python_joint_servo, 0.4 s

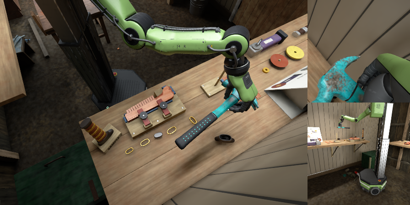R joints 47 28 57 -78 23, 646 -478 1099, -11 -4 -99, 75 -66 -5, 24, tips 16 28 124, 19 67 125, 4 66 124, -12 63 122. Torso joints 885. Base. Camera 397 -755 1623, -4 43 -90, 100 8 -1
arm.servo_j([0.827, 0.483, 0.993, -1.363, 0.404])
arm.gripper.move(0.024)
arm.move_thumb(0.016, 0.028, 0.124)
arm.move_index(0.019, 0.067, 0.125)
arm.move_middle(0.004, 0.066, 0.124)
arm.move_ring(-0.012, 0.063, 0.122)
torso.move(0.885)
base.move(0.000, 0.000, 0.000)

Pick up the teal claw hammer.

arm.servo_j([0.823, 0.485, 1.011, -1.377, 0.406])
arm.gripper.move(0.009)
arm.move_thumb(0.015, 0.071, 0.103)
arm.move_index(0.020, 0.041, 0.115)
arm.move_middle(0.004, 0.053, 0.119)
arm.move_ring(-0.011, 0.057, 0.120)
base.move(0.000, 0.000, 0.217)
